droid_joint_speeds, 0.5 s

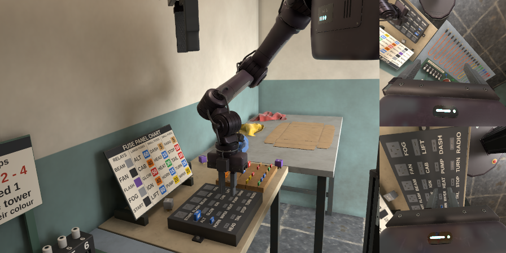R joints 25 37 -59 94 -72 -48 71, 357 -153 93, 1 0 -100, -80 61 -1, 22. L joints 132 23 -121 95 -75 37 156, 498 116 516, 0 0 -100, 0 100 0, 110. Torso joints 928. Base. Camera 578 645 498, -14 -96 -24, -99 16 -5

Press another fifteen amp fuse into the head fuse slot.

[-0.53, 0.88, -0.02, 0.60, 0.71, 0.21, -0.36, 0.80, 0.00, 0.00, 0.00, -0.01, 0.00, 0.00, -0.01, 0.00, 0.000, 0.000, 0.000, 0.000]
